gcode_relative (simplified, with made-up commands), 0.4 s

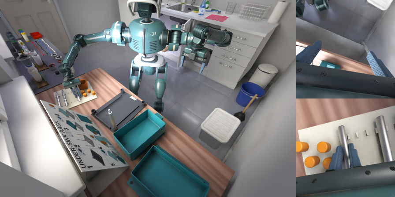R 470 -444 25, 37 34 -86, 68 -73 0, 16. L 359 330 283, -1 0 -100, 43 90 0, 110. Base. Camera 1102 201 742, -69 -12 -71, -18 98 0

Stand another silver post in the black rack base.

T1 G91 G1 X7.9 Y9.7 Z39.2 A-6.7 B2.9 C3.9 S0.0
